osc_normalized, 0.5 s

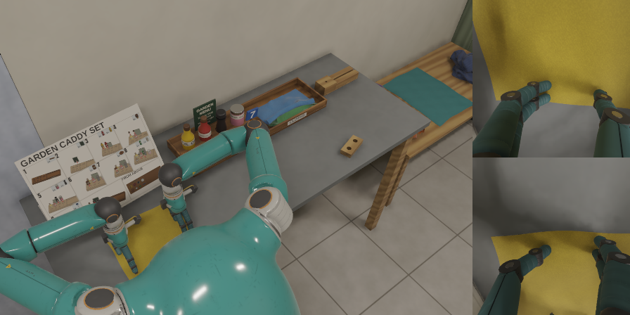R 373 -106 839, 2 1 -100, -100 -1 -2, 65, tips 0 -9 145, 12 74 146, -12 74 147. L 370 93 838, 3 0 -100, -100 0 -3, 68, tips 0 77 145, 12 -8 146, -12 -8 146. Base. Camera -420 228 2074, 54 -39 -74, -59 -80 0

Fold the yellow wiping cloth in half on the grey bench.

[0.003, -0.001, -0.032, 0.000, 0.000, 0.000, 0.01, 0.000, 0.000, 0.000, 0.000, -0.042, 0.012, 0.000, -0.033, 0.008, 0.003, -0.001, -0.027, 0.000, 0.000, 0.000, -0.07, 0.000, 0.000, 0.000, 0.000, 0.000, 0.000, 0.000, 0.000, 0.000, 0.000, 0.000, 0.000]
